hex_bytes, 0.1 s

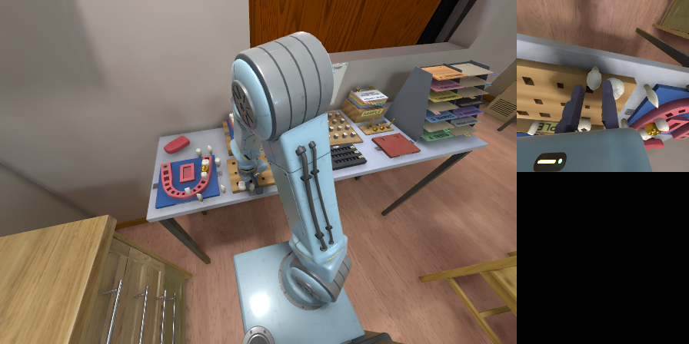R -38 558 389, 0 100 0, -79 0 -62, 28. Base. Head -14 51. Camera 1534, 0 78 63, 100 0 0

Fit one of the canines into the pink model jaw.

7F97F98598008008009DB800800800800800
